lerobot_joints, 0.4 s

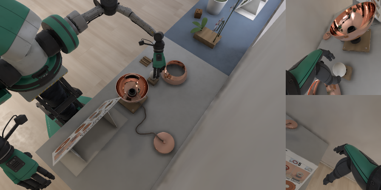R joints 118 66 -77 109 -97 89 -138, 500 -264 375, 1 1 -100, 100 0 1, 96, tips 15 -12 123, 21 106 124, 4 106 125, -13 107 122, -28 104 102. L joints -21 101 10 81 -41 55 111, 477 491 122, 1 0 -100, -71 71 -1, 64, tips 15 -9 124, 24 -88 125, 6 -88 125, -10 -40 65, -22 -39 59. Torso joints 241. Base. Camera 790 -115 1100, -24 39 -89, 78 63 6
{"right_j1.pos": 117.7, "right_j2.pos": 66.1, "right_j3.pos": -77.4, "right_j4.pos": 108.6, "right_j5.pos": -97.2, "right_j6.pos": 89.2, "right_j7.pos": -138.0, "right_grip.pos": 100, "right_thumb_x.pos": 15.0, "right_thumb_y.pos": -12.0, "right_thumb_z.pos": 123.1, "right_index_x.pos": 21.1, "right_index_y.pos": 105.6, "right_index_z.pos": 124.2, "right_middle_x.pos": 4.0, "right_middle_y.pos": 106.3, "right_middle_z.pos": 125.3, "right_ring_x.pos": -12.5, "right_ring_y.pos": 106.7, "right_ring_z.pos": 121.6, "right_little_x.pos": -28.1, "right_little_y.pos": 104.4, "right_little_z.pos": 102.2, "left_j1.pos": -20.8, "left_j2.pos": 101.2, "left_j3.pos": 10.4, "left_j4.pos": 80.5, "left_j5.pos": -40.6, "left_j6.pos": 55.0, "left_j7.pos": 111.1, "left_grip.pos": 67, "left_thumb_x.pos": 15.3, "left_thumb_y.pos": -8.6, "left_thumb_z.pos": 124.2, "left_index_x.pos": 23.5, "left_index_y.pos": -87.9, "left_index_z.pos": 125.3, "left_middle_x.pos": 6.5, "left_middle_y.pos": -87.9, "left_middle_z.pos": 124.8, "left_ring_x.pos": -9.7, "left_ring_y.pos": -40.0, "left_ring_z.pos": 65.4, "left_little_x.pos": -21.6, "left_little_y.pos": -39.3, "left_little_z.pos": 58.9, "t1.pos": 241.3, "forward.pos": 0.0, "left.pos": 0.0, "turn_left.pos": 0.0}

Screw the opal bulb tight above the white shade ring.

{"right_j1.pos": 117.7, "right_j2.pos": 66.2, "right_j3.pos": -77.4, "right_j4.pos": 108.7, "right_j5.pos": -97.2, "right_j6.pos": 89.2, "right_j7.pos": -138.0, "right_grip.pos": 100, "right_thumb_x.pos": 14.9, "right_thumb_y.pos": -12.0, "right_thumb_z.pos": 123.1, "right_index_x.pos": 21.1, "right_index_y.pos": 105.6, "right_index_z.pos": 124.3, "right_middle_x.pos": 3.9, "right_middle_y.pos": 106.3, "right_middle_z.pos": 125.3, "right_ring_x.pos": -12.6, "right_ring_y.pos": 106.7, "right_ring_z.pos": 121.6, "right_little_x.pos": -28.2, "right_little_y.pos": 104.3, "right_little_z.pos": 102.2, "left_j1.pos": -29.3, "left_j2.pos": 102.2, "left_j3.pos": 12.9, "left_j4.pos": 79.5, "left_j5.pos": -36.1, "left_j6.pos": 50.8, "left_j7.pos": 106.2, "left_grip.pos": 70, "left_thumb_x.pos": 15.3, "left_thumb_y.pos": -5.6, "left_thumb_z.pos": 124.2, "left_index_x.pos": 24.5, "left_index_y.pos": -87.9, "left_index_z.pos": 125.3, "left_middle_x.pos": 6.5, "left_middle_y.pos": -87.9, "left_middle_z.pos": 125.8, "left_ring_x.pos": -9.7, "left_ring_y.pos": -40.0, "left_ring_z.pos": 66.4, "left_little_x.pos": -21.5, "left_little_y.pos": -39.3, "left_little_z.pos": 59.9, "t1.pos": 241.3, "forward.pos": 0.0, "left.pos": 0.1, "turn_left.pos": 0.0}
